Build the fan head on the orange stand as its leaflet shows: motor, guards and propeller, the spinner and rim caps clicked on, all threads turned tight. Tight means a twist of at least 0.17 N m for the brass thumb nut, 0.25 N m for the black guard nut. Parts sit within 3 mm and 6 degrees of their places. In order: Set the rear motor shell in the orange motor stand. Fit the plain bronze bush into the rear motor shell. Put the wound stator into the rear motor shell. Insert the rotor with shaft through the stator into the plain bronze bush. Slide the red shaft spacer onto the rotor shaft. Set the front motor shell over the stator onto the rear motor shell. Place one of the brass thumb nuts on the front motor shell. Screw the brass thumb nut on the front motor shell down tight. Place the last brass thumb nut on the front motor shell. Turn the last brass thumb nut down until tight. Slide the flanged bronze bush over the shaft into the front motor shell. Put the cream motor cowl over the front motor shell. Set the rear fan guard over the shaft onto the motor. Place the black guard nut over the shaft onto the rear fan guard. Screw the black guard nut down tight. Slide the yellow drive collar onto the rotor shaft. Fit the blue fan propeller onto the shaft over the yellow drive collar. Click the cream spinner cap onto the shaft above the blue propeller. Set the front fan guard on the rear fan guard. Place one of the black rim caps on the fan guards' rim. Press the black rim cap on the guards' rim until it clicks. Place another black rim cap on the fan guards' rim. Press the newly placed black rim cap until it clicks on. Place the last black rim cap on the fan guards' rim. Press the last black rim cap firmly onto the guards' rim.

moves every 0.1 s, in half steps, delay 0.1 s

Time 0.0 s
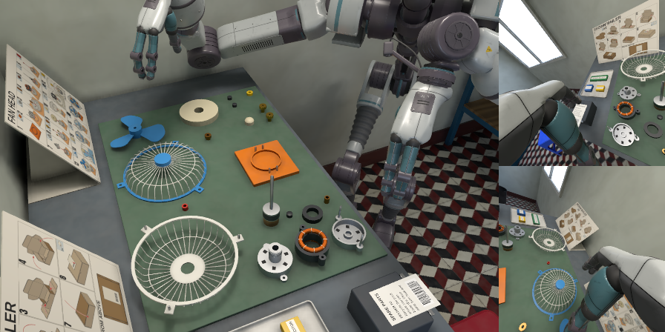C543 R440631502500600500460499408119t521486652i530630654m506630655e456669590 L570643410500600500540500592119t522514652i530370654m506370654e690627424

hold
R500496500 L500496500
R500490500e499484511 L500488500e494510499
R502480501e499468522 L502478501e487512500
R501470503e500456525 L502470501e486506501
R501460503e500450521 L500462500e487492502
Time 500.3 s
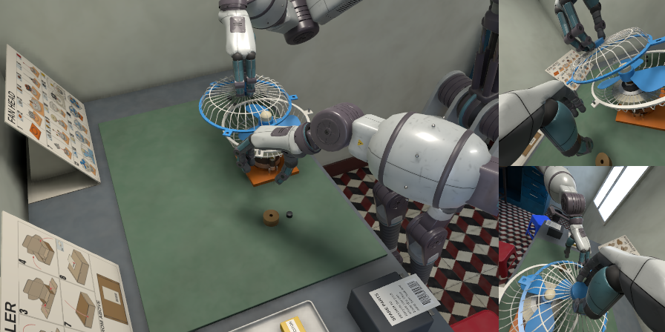C543 R494637481499600500506500400036t521528653i534585655m509585654e535646586 L504669435481598509589521460058t521482653i534403655m509403655e629612351

R550520504499480497500
R532530504499486497500t503524494m499489496
R520536501
R509538500501496498500
R504538500
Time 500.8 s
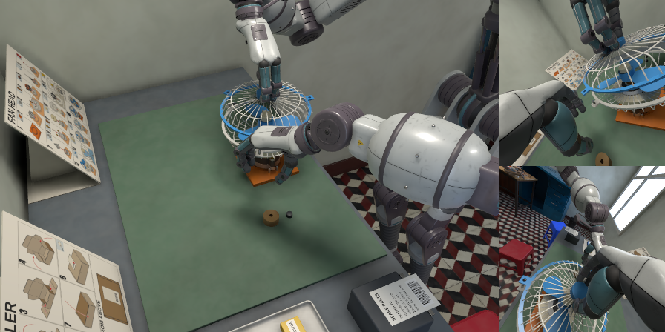C543 R505643482500600500521500402036t522528653i534585655m509585654e539649589 L504669435481598509589521460058t521482653i534403655m509403655e629612351

R500524500
hold
R500500500
R500500500
hold
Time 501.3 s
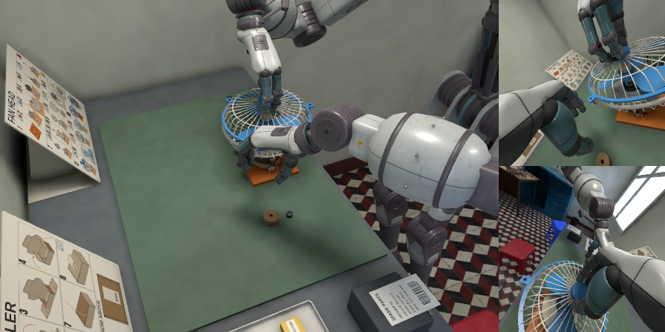C543 R506648482500600501522500403036t522528653i534585655m508585654e541651591 L504669435481598509589521460058t521482653i534403655m509403655e629612351

hold
R499504502
R499510502
R499514502499500502500
R497512501
R500508500
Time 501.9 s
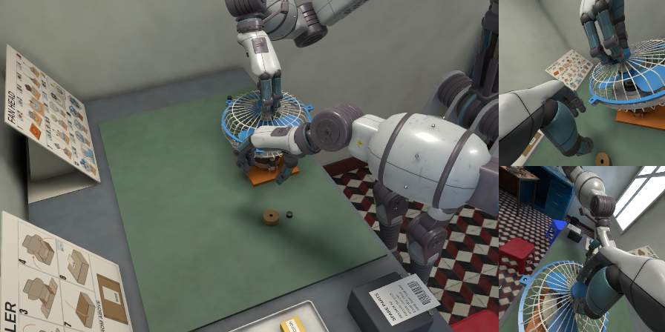C543 R506650482500600500522500403036t522528653i534585655m508585654e542652591 L504669435481598509589521460058t521482653i534403655m509403655e629612351

hold
hold
hold
R500506500
R501512498501498498500e506508494
R501512498
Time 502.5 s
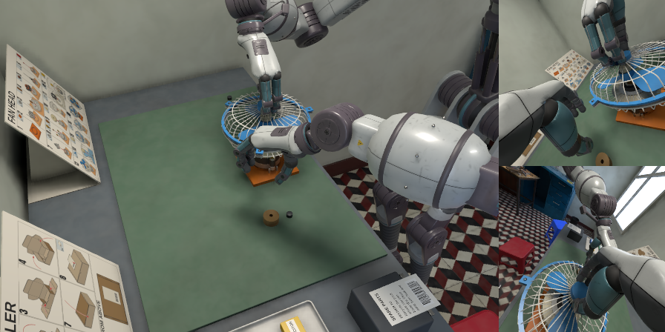C543 R506651482499600500522500402036t522528653i534585655m508585654e543652592 L504669435481598509589521460058t521482653i534403655m509403655e629612351

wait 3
Rt501512498i499493499m500495499
R500502500t501500500i500499500m500499500
Rt500499500i500501500m500501500
hold
Rt500500499i500501500m500501500
Ri500501500m500501500
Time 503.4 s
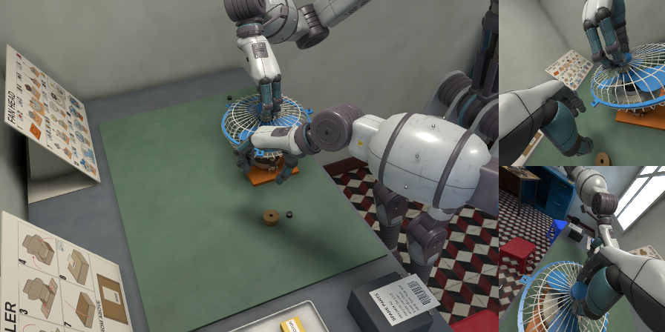C543 R506653482500600500523500403041t522525653i534586655m508587654e544653591 L504669435481598509589521460058t521482653i534403655m509403655e629612351

Rt500496500i500506500m500505500
Rt500492500i500512499m500510500
Rt500492500i500514499m501513500
Rt500496501i500508500m501512500
Rt500499500i500501500m501506500
Rm500499500
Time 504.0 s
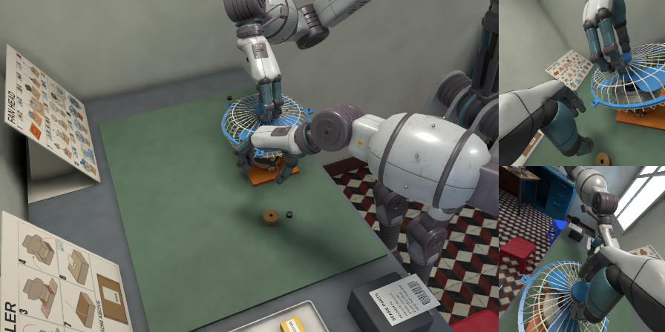C543 R506653482500600501523500403062t522518653i534600654m509601654e544653591 L504669435481598509589521460058t521482653i534403655m509403655e629612351

Ri500498500m500496500
Rm500496500
Ri500499500
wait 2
Lt500501500i499498500m500501500
Lt500507501i497490502m499513494
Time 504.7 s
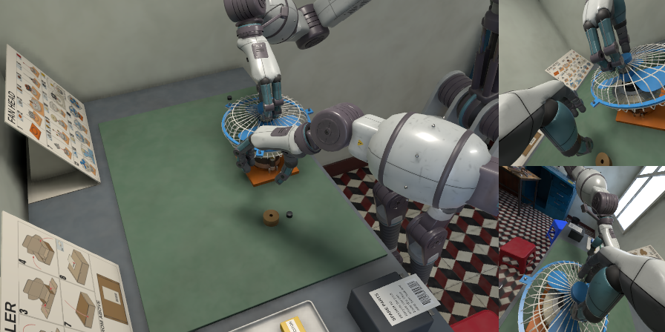C543 R506653482500600501523500403059t522518653i534597654m509598654e544653591 L504669435481598509589521460058t521482653i534403655m509403655e629612351

Lt500519501i494480501m498532476
Lt500524500i493473499m499539453
Lt501523498i493482498m501527449
Lt500516498i493489497m501511465
Lm501503488
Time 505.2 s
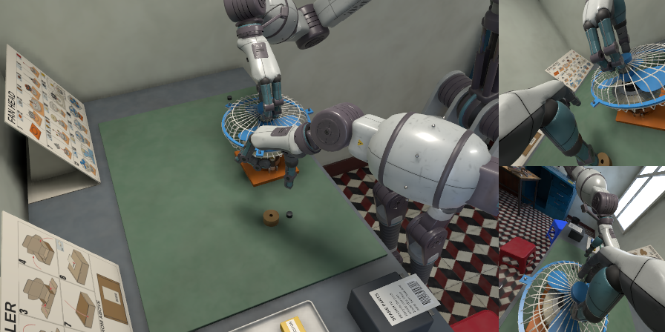C543 R506653482500600501523500403059t522518653i534597654m509598654e544653591 L504669435481598509589521460079t522508653i525374654m508445602e629612351

Lm500500495
hold
Li500499500
R500490500 L503498499498504499500t500492501i500503501
R500472500 L508492498497510496500t500488502i500507502
R489458512497506501500 L514486494497514494500t500487501i500509501
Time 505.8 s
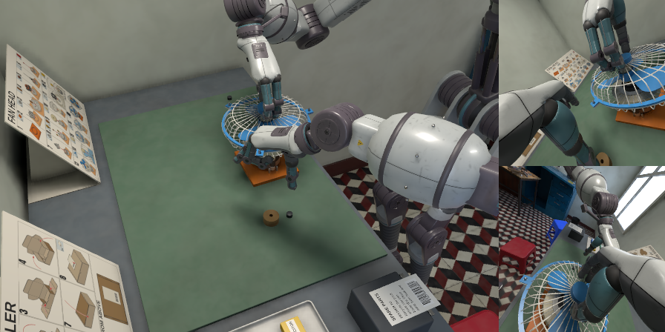C543 R506652482500600501523500403059t522518653i534597654m509598654e544653591 L504669435481598509589521459083t521512652i521372653m508445593e629611351

R467456532496516500500 L517482493497518494500t500488500i500510500
R447470553492526498500 L522484493497520494500t500489500i500508499
R435492567488534498500 L521482495496522491500t500490500
R430514576487538500500e549512558 L521486495496522491500t500491498i500505499
R427528577486538501500e557518555 L518484496495520493500t501490491i500507500
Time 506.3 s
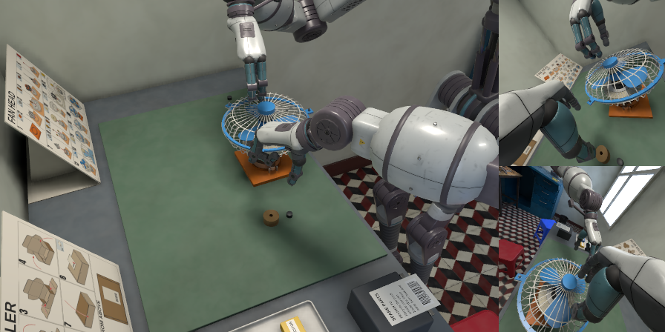C543 R496644491501600495507495400059t522518653i534597654m509598654e544650598 L509665434488599508582515445056t522493653i522388655m508445593e629603348

R428538575487538502500e560520548 L521488495495520493500t502489485i500509496
R429548573486538504500 L521488495495520493500t502490482i501510490
R435558567488536505500 L520490492495520493500t501493488i502510485
R447572558491530504500 L520494492493522492500t501493495i503509485
R463570539494520503500 L521502495493522492500t500494498i502509490
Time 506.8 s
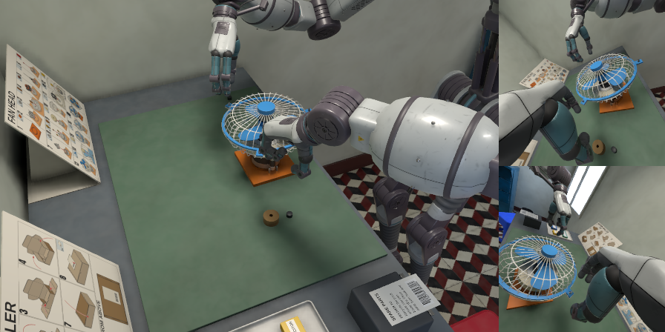C543 R478654509496598483474483405059t522518653i534597654m509598654e559655610 L515662432494600505572507430031t524476635i523403645m508445593e628598347

R480558521498510504500 L518508496495520493500t500495500i501509496
R494538506501504503500 L516524495496514495500i500503499
R500520500 L509540496497508496500t500497500i500503500
L505552498t500503499i500504499
L500554500t500501499i501507499m500500498
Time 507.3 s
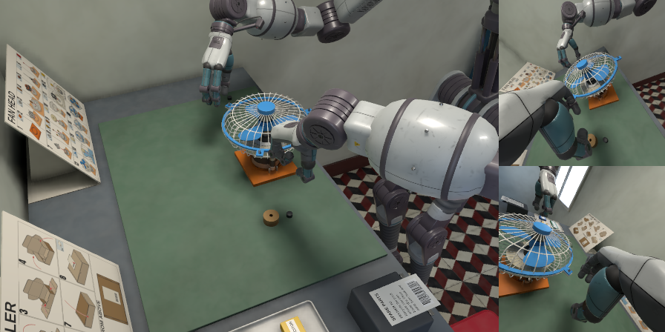C543 R472666514493598481466480408059t522518653i534597654m509598654e566658612 L519666431499600501561501421020t524469634i525413635m508445593e627599347

L499554502t500499500i500502500m500501500e494516506
L499552502t500499500i500501500
L500550500t501495499i501503499m500500498
L501552498t500498500i500499500m500499500
L501550498
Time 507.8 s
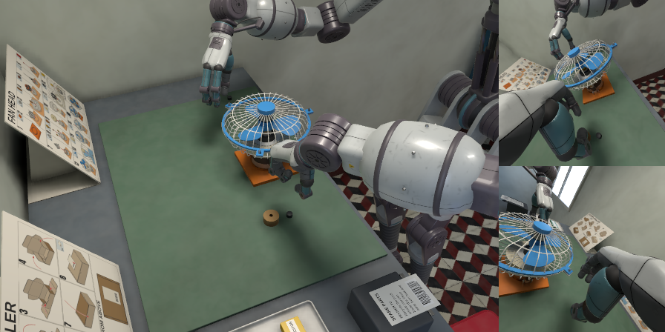C543 R472666514493598481466480408059t522518653i534597654m509598654e566659612 L519680431500600501560500420016t524469633i526419635m508446592e626604349

L500544500i499497501m500500502
L499532502
hold
hold
hold
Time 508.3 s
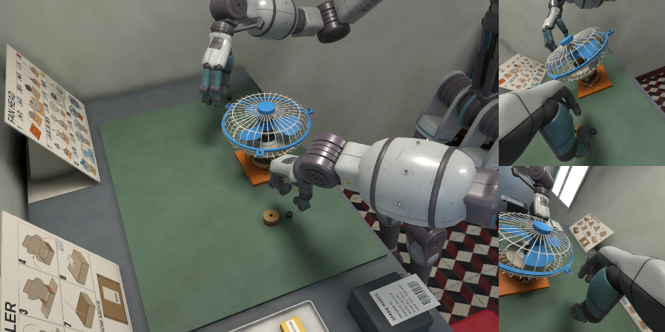C543 R472666514493598481466480408059t522518653i534597654m509598654e566659612 L519689431500600501561500420016t524467633i526417635m508446593e626608351

hold
L500514500
L500530500
L500546500
L498554499e493518510
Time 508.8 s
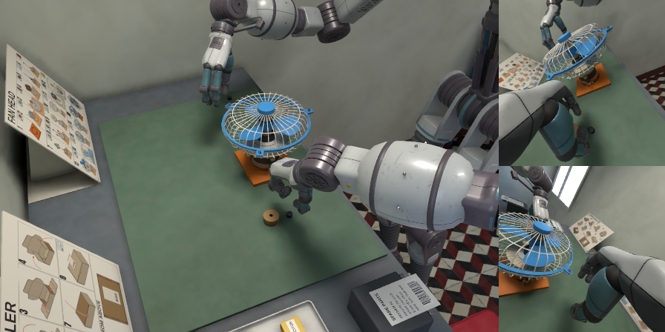C543 R472667514493598481466480408059t522518653i534597654m509598654e566659612 L519693431500600501560500420016t524467633i526417635m508446593e626609351

L498554499
L500548500
L499538502
L500530500
L500518500
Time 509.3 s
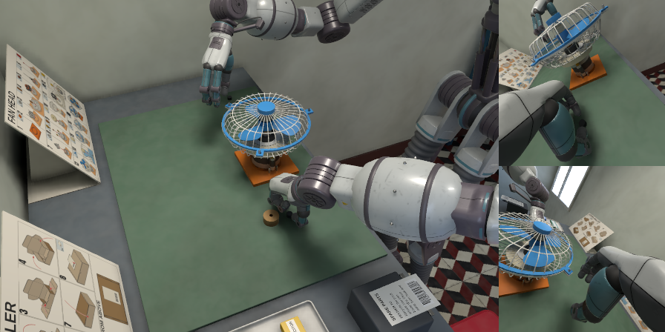C543 R472666514493598481466480408059t522518653i534597654m509598654e566659612 L519705431500600501560500420016t524467633i526417635m508446593e624615354

hold
hold
Lt500498500i500501500
Lt500495500i500505500
hold
hold
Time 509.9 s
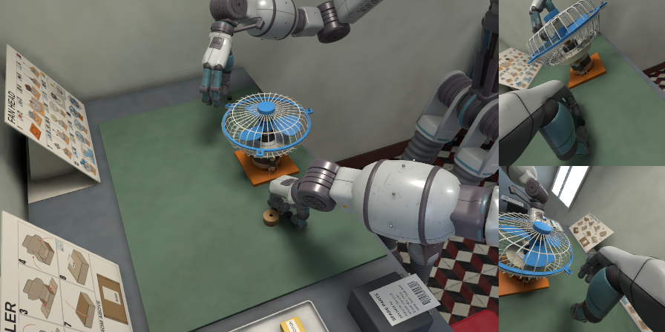C543 R472666514493598481466480408059t522518653i534597654m509598654e566659612 L519706431500600501561500420012t524464633i526419635m508446593e624616355

Li500504500
Lt500499500i500504500
Lt500499500i500504500
Lt500498500i500504500
Lt500496500i500504500
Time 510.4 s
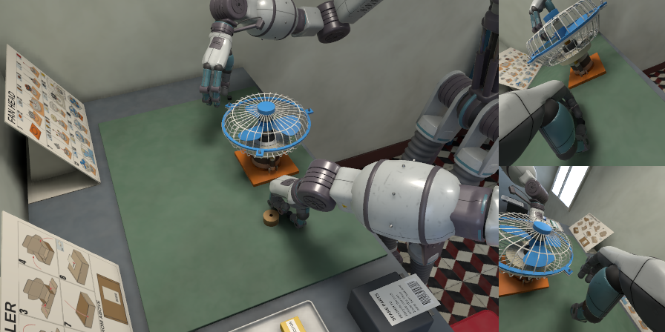C543 R472666514493598481466480408059t522518653i534597654m509598654e566659612 L519706431500600501561500420006t524461633i527424635m508446593e624616355

Lt500496500i500504501
Lt500501500i500500501
Lt500499499i500502499m500500498
Lt501498498m500501496
Lt501496498i501504498
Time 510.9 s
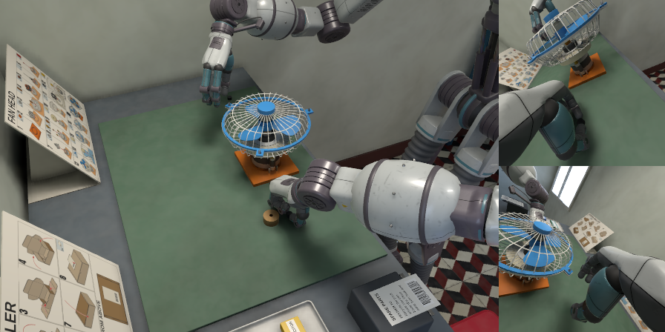C543 R472666514493598481466480408059t522518653i534597654m509598654e566659612 L519706431500600501561500420004t524460633i527427635m508446592e624616355

Lm500500496
Lm500500496
Lm500500496
L500496500m500500496
L500482500
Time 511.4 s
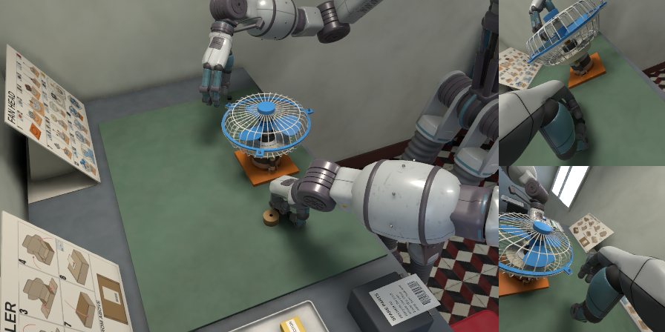C543 R472666514493598481466480408059t522518653i534597654m509598654e566659612 L519706431500600500561500420002t524459633i527427635m508446585e624616355

L498460499m500499497
L498432499
L497412501500498500500e500458482
L489398512500490500500e495454484
L482396522498480499500e487458491
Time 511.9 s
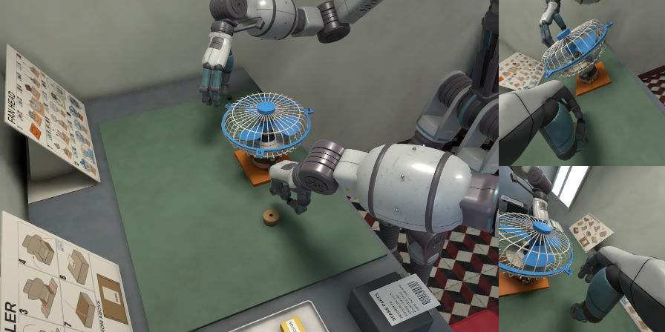C543 R472666514493598481466480408059t522518653i534597654m509598654e566659612 L519691431499600500562501421003t524459633i527427635m508445582e625610352

L471406532498470499500e479470498
L465418536501462498500
L463432539501460498500
L462438537500460500500
L461446538499460502500
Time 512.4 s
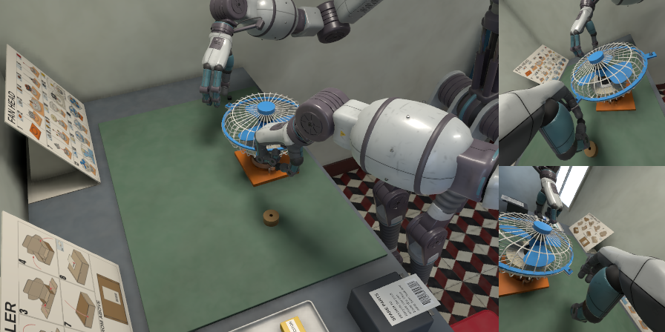C543 R472666514493598481466480408059t522518653i534597654m509598654e566659612 L511670440501600500582500443003t524459633i527427635m508445582e620603351

L464454538499460502500
L466466538499462502500
L469482533500466500500
L480510521500478500500
L491528509e489514512
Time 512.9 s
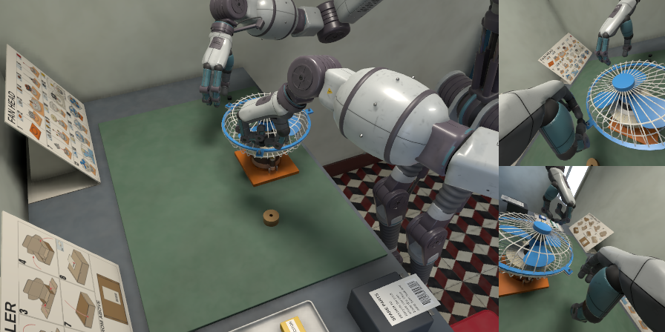C543 R472666514493598481466480408059t522518653i534597654m509598654e566659612 L502661448500600501596500472003t524459633i527427635m508445582e609606358

L499526502
L500510500499500502500
hold
hold
L500506500
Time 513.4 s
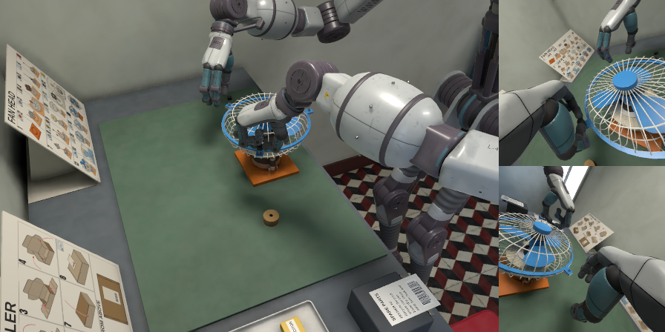C543 R472666514493598481466480408059t522518653i534597654m509598654e566659612 L501665449500600500597500474003t524459633i527427635m508445582e607608359

L499512502
L500518500
L500516500
L500510500
hold
